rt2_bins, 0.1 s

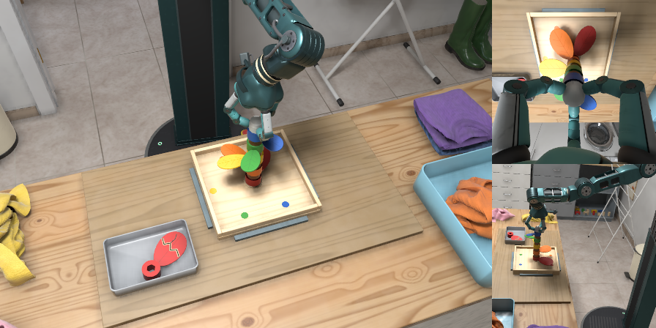R 614 69 229, 0 0 -100, 38 93 0, 28, tips 0 -22 136, 20 11 136, -19 11 136. Camera 1278 -95 966, -61 13 -78, 18 98 3

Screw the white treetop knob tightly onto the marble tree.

0 128 128 128 128 128 131 209 128 126 129 130 129 129 126 129 129
